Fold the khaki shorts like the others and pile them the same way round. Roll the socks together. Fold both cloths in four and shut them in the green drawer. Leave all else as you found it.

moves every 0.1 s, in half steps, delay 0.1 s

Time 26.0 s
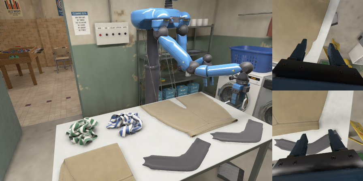C522 R662625487500600500591500541060e599576535 L653629577510597478592500540060e613607654

R494524497 L490518508506500503500
R489548492500500500497 L483540517513500506497
R484564489 L476554522515500507500
R484570487500500500496 L471558523513500506500
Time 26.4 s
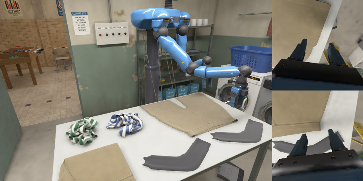C522 R661632486500600500591500541060e598577535 L650635580507598484591500540060e612607655

R482574487 L471560525513500506500
R482572489 L471558525515500507500
R485560491 L476548522515500507500
R491544492 L483536517513500506500
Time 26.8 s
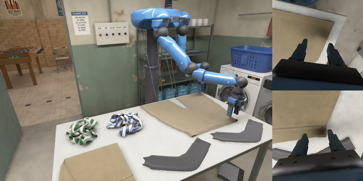C522 R657648484499600501591500541056e596578534 L644649585502600495592500540057e610608658

R495522495 L490520510
R498506498
L498500500500500500497
L500498500500500500497
